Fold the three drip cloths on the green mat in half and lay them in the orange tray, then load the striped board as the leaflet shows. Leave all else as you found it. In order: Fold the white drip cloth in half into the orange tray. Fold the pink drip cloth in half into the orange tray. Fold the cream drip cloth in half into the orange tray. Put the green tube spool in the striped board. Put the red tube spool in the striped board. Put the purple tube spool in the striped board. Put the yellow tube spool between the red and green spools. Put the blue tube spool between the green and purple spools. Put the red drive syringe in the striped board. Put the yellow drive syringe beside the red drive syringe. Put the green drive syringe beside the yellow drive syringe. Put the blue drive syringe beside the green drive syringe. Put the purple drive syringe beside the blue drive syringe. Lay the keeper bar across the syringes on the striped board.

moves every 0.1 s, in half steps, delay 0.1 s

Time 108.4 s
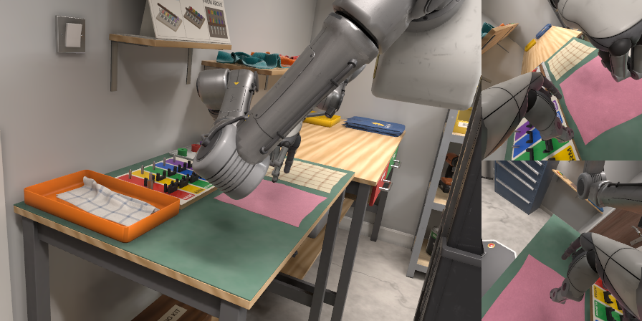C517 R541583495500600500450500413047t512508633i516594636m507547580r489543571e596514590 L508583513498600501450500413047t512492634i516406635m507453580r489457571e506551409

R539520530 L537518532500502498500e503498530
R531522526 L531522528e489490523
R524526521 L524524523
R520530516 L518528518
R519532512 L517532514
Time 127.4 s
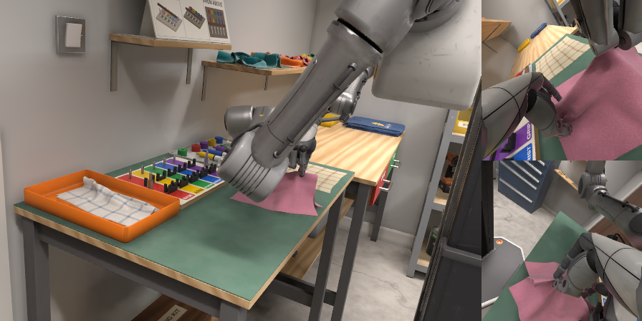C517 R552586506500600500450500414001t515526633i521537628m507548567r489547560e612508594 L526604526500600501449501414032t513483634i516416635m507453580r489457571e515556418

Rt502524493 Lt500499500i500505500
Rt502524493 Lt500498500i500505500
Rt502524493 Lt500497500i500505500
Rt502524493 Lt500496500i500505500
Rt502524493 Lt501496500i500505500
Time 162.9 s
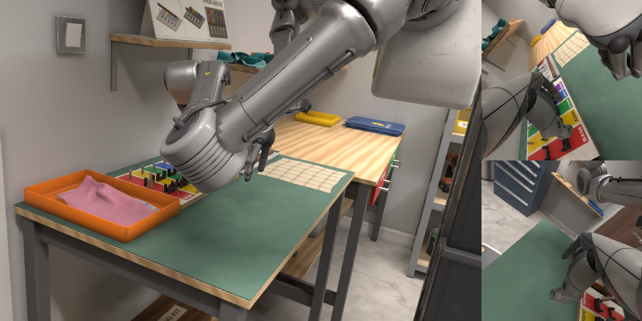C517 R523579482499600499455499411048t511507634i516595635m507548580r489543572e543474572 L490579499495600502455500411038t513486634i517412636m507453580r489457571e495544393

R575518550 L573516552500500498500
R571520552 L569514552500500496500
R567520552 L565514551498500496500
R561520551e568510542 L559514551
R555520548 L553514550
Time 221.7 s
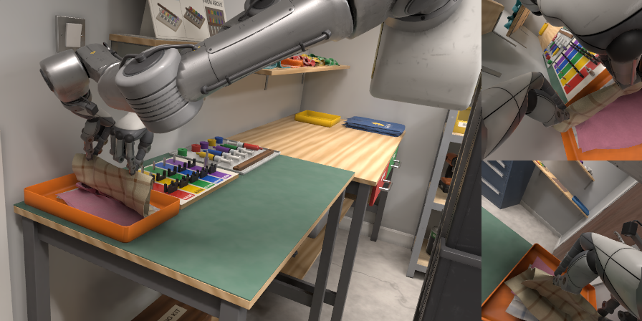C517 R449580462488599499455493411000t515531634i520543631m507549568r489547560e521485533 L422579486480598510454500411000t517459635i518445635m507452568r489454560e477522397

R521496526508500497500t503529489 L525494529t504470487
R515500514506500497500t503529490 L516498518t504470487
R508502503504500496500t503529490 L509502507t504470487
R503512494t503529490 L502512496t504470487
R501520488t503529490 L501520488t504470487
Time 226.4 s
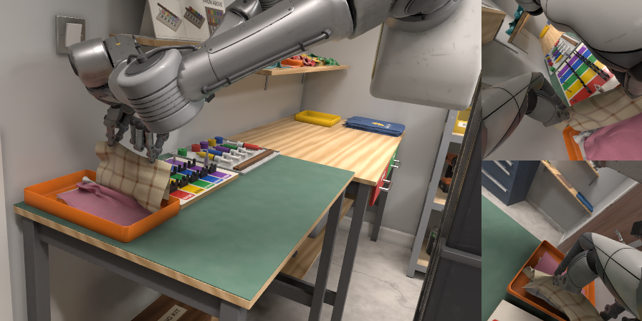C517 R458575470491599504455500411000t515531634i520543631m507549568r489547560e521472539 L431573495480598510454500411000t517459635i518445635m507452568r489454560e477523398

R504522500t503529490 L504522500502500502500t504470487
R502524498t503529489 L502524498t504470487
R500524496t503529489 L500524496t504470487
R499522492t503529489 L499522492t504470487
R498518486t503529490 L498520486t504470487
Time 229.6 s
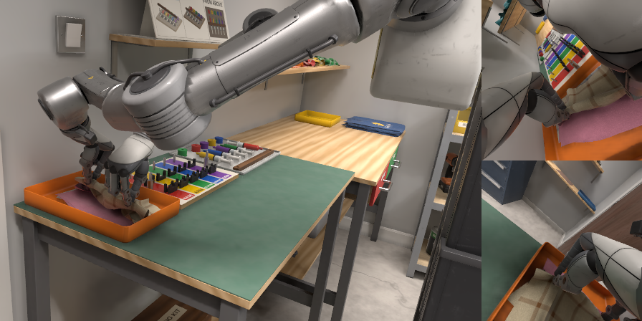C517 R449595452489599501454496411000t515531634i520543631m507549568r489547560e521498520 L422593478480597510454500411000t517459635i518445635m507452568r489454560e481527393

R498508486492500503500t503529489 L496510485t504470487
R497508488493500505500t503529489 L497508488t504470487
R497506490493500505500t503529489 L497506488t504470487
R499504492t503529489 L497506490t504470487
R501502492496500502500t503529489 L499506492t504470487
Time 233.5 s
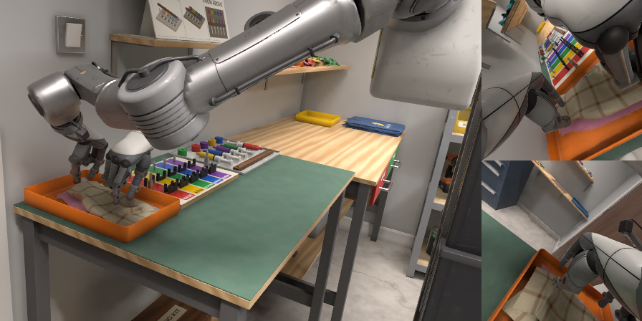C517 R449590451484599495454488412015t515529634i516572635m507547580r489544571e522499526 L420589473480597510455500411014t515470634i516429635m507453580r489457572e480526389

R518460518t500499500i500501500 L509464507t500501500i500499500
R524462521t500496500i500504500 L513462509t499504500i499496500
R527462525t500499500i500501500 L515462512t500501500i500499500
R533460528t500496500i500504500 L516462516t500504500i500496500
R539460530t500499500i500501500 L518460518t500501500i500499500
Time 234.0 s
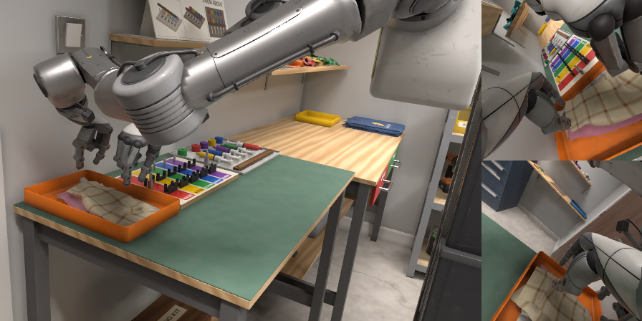C517 R455580456484599495454488412020t514525634i517576635m507547580r489544571e522488535 L423580475480597510455500411018t515473634i516426635m507453580r489457572e479524387

R543460533t499496500i499504500 L520458518t500504500i500496500
R543460533t499494500i500506500 L520460518t499506500i500494500
R530472523t499491500i500510500 L515472514t499509500i500490500
R515488510t498489500i500511500 Lt498510500i499489500
Rt498489500i500511500 Lt498511500i499489500
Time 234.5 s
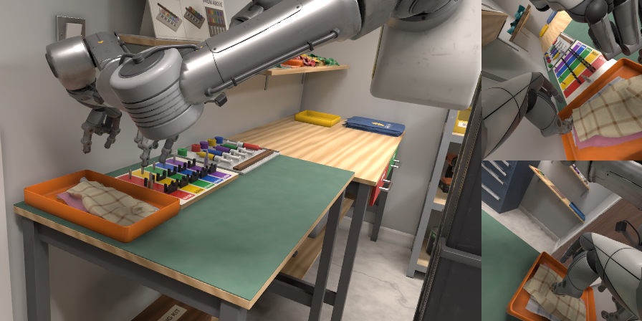C517 R463572463484599495454488412033t513517634i516585636m507547580r489544571e524476546 L426572479479597510455500411031t513482634i517416635m507453580r489457572e478522386

Ri500507500 Lt499509500i500492500
R502498500
hold
hold
hold
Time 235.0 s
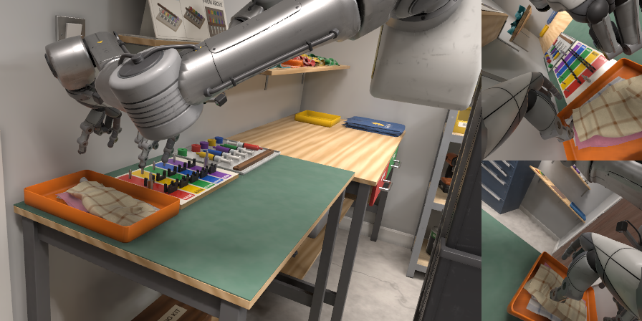C517 R463572463485599495454488412046t512508634i516594636m507547580r489544571e524476546 L426572479480597510455500411046t512492634i516407635m507453580r489457572e478522386

L504498502
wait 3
R511496509t500499500i500502500 L508494497500498500500t500501500i500498500e496494498
R518494518500502498500 L511492495500496500500i500499500
R527490525 L515490494500492502500t499500500i500502500
R533488530500504498500 L517490492500490502500t500494500i500510500m500500498r500500498
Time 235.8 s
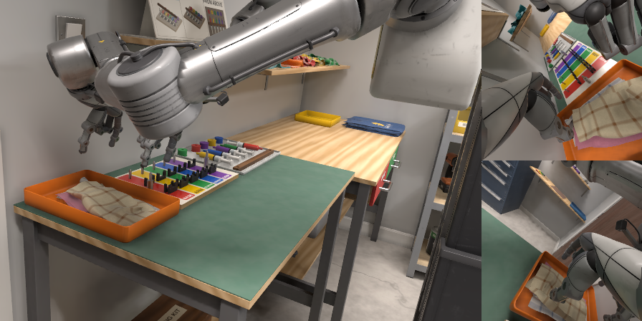C517 R465572465485599495454488412048t511507634i516595636m507547580r489544571e525475547 L427571479480597510456500410048t511493634i516406635m507453580r489457572e478521385

R540488537500504498500 L519490488500488502500t500500499i500501500m500501500r499500500
R544488543500506498500 L522488486500486502500t500498500i500503500m500501500r499500500
R547486547500506498500t500503500i500496500 L524486486502484502500t500501500i500496500m500500501r500500501
R553486550500506496500t500499500i500499500 L526484485502484504500i500499500
R556484554501506494500t500505500i500495500 L528484483500484504500t500499500
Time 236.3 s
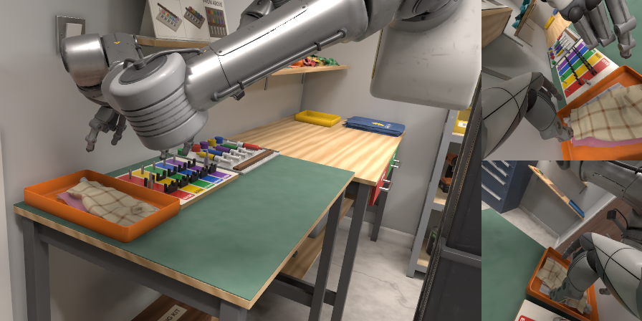C517 R474569474486599495450489414047t511507634i516595636m507547580r489544571e530470557 L431569476477597507467499406043t512491634i516410635m507454580r489457571e481523377

R560484559501508494500t500499500i500502500 L530484483500482504500t500501500i500501500
R564482561500508496500i500502500 L528482483500480504500t500498500
R565484563500508496500 L530480483500480504500t500496500i501506500m500500499r500500499
R567482566500508496500 L532482481500478504500t500502500i500501500m500500501r501500500
R567482566501508494500 L532482479500478504500t500499500i500501500m500500501r500500501
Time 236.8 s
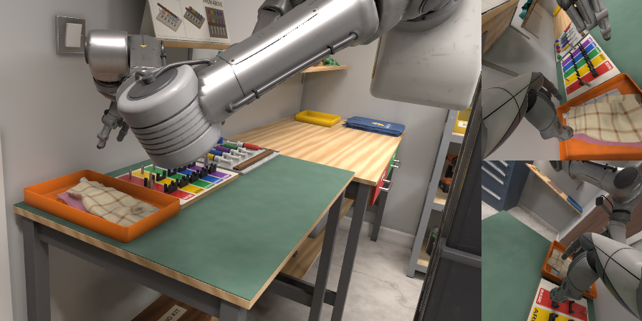C517 R489565489489599496444491418047t512508634i516595636m507547580r489544571e541462571 L438565471473596503483498401041t512489634i516411636m507453580r489457571e486527369

R569482566501508494500t500504500i500495500 L532482479500478504500t500499500m500500501r500500501
R567482568501508494500t500499500i500499500e561468545 L532482479500478504500i500502500
R569482568501508494500t500504500i500495500e566466543 L532482481500478504500
R567482568503508494500t500499500i500502500e572472542 L530480481500478504500t501498500i500502500
R567482566503508494500e576474540 L530482481500480504500
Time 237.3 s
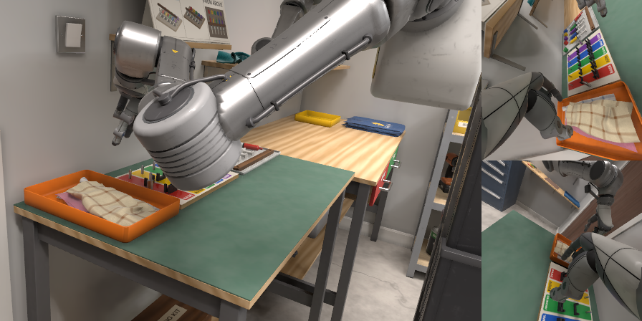C517 R507560506493600497438493422045t512509634i516592636m507547580r489544571e558455584 L445560465469595498503499400039t512488634i517413636m507453581r489457572e492531363

R565482563501506494500e578476537 L530482481500480504500i500502500
R564482561500506496500 L530482481500480504500t501498500
R560486559500508496500 L530484481500480504500i500502500
R558486555501508494500t500501500i500497500 L528484483500482504500t501498500
R555486552503506494500t500508500i500490500m500500498r500500498 L524486484500482504500t501497500i500502500
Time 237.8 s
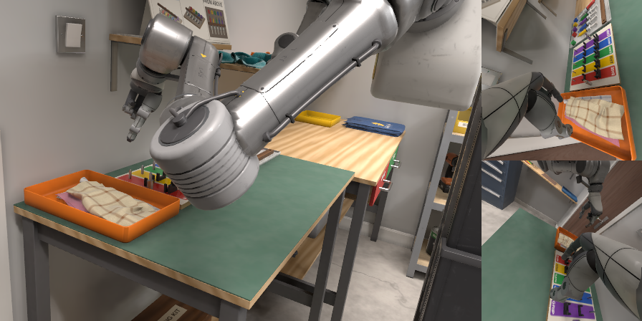C517 R523556522495600498432496427046t512508634i516594636m507547580r489544571e580449593 L452556460467594492521499402035t513485634i517416636m507453581r489457572e498536361

R549486548502506496500t500499500i500499500m499500500r500499500 L522488484500484504500
R546488543500504496500i500504500m500500501r500500501 L520488484500486502500t501497500i500502500
R540490539500504496500r500500501 L520488486500488502500t500495499i500507499m500500499r500500499
R535490534500504496500 L515490488498488502500t501487498i501514497m500500496r500500497
R527492525 L513492491498490502500t500499500i500499500m500500499r500500499
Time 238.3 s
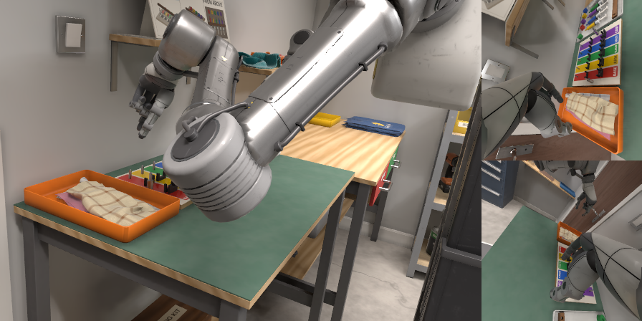C517 R535553534499600499429498430046t512508634i516593636m507547580r489543571e599445597 L457553456466593488534501406029t513481634i517419635m507453581r489457572e501539360

R520494518502502498500 L511494493m500500501r500500501
R513496509502502498500 L507496495500496500500
R506496503 L502498496500498500500
hold
hold
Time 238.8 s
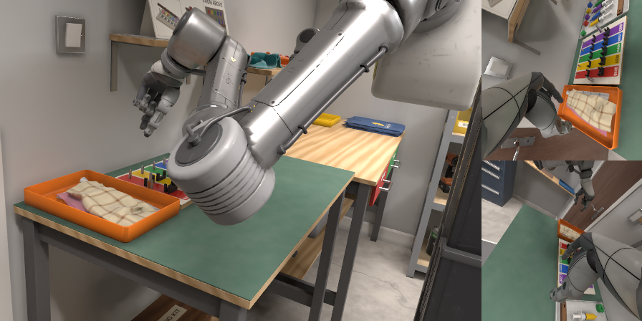C517 R540552539500600500427500432047t512508634i516594636m507547580r489543571e605443597 L459552455466593486539500408028t514480634i517418635m507453580r489457572e502540361

hold
hold
R500498498 L500498498
R498500496 L498500496
hold
hold
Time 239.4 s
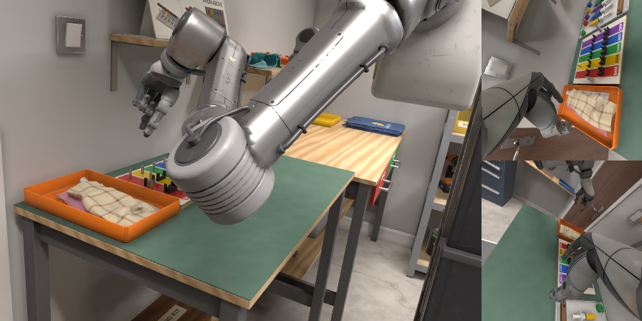C517 R539552539500600500427500432047t512508634i516594636m507547580r489543571e604443597 L459552455466593486539500408028t514480634i517418635m507453580r489457572e502540361

L502498498
hold
B501498498
B502490492
R502498500 B504478483
B507465474
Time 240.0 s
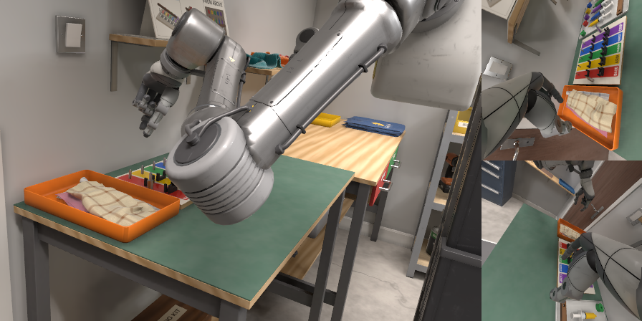C517 R540552540500600500427500432047t512508634i516594636m507547581r489543571e606443598 L459552457466593486538500408028t514480634i517418635m507453580r489457572e502540363

B509454465
B511444458
B511437453
B512434451
B512433449
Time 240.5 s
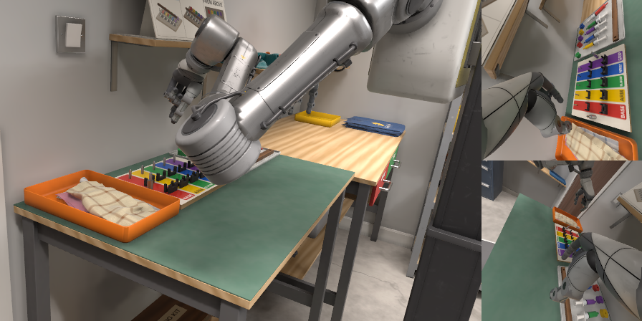C517 R561552571500600500419500442047t512508634i516594636m507547581r489543571e634443620 L470552499465593490526500404028t514480634i517418635m507453580r489457572e500540400

B512435450
B511439454
B510446460
B508455466
B506467474
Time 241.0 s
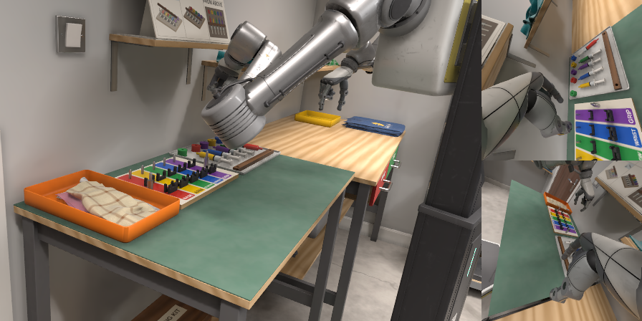C517 R594552608500600499410500456047t512508634i516594636m507547581r489543571e673443644 L492552552463593496510500401028t514480634i517418635m507453580r489457572e505540449

B504480484
hold
hold
hold
hold
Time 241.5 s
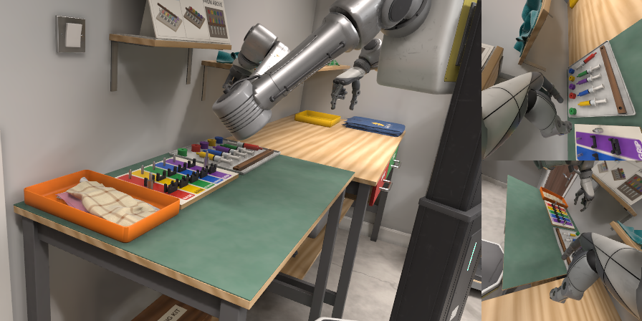C517 R605552617500600500408500461047t512508634i516594636m507547581r489543571e685442649 L500552566463593498505500400028t514480634i517418635m507453580r489456572e508539462

hold
hold
hold
hold
hold
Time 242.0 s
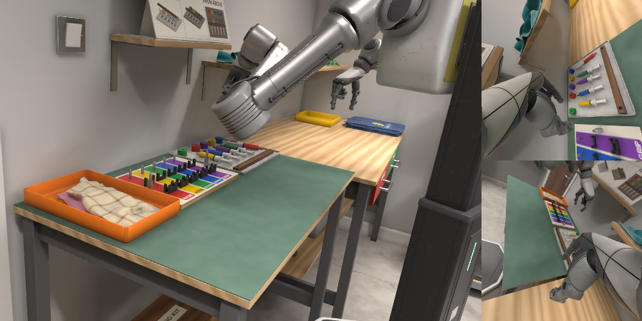C517 R605552617500600500408500461047t512508634i516594636m507547581r489543571e686443649 L501552566463593498505500400028t514480634i517418635m507453580r489457572e508540463

hold
hold
R502504498 L502504498
R502516498e498520502 L502516498e500518502
R500532498e498536502 L500534498e500534504
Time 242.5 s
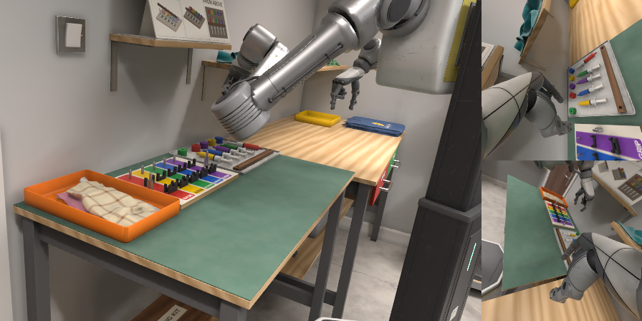C517 R605552617500600500408500461047t512508634i516594636m507547581r489543571e686443649 L500552566463593498505500400028t514480634i517418635m507453580r489457572e508540463

R500548498e498550502 L500548498e500546502
R500554498e498556504 L500552498e502548500
R502552498e498554504 L500552498e502548500
R502544498e498548502 L500544498e500546502
R500540498e498544500 L500540498e500544502
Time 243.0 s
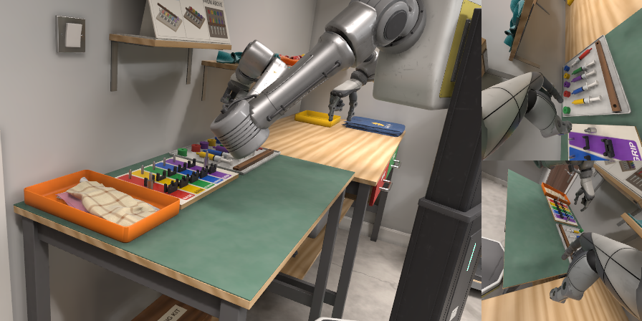C517 R604564617500600500408500461047t512508634i516594636m507547581r489543571e685455650 L500564566463593498505500400028t514480634i517418635m507453580r489457572e509551462

R500540498e498544500 L502540498e498542504
R500540498e498544500 L502542498e498544502
R502538498e500542500 L500540498e498544504
R502530498e500534498 L500530498e495540506
Le495522506
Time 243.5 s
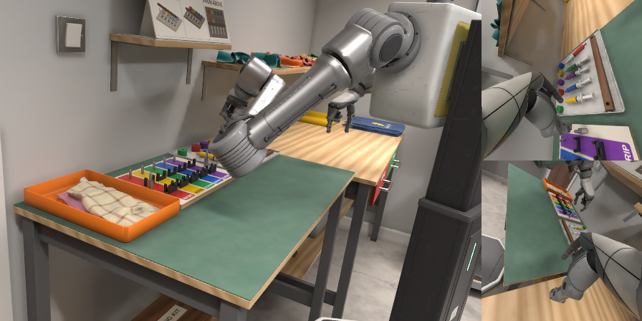C517 R605575617500600500408500461047t512508634i516594636m507547581r489543571e685465650 L500575566463593498505500400028t514480634i517418635m507453580r489457572e509562462

hold
hold
hold
hold
R500500498 L485502510
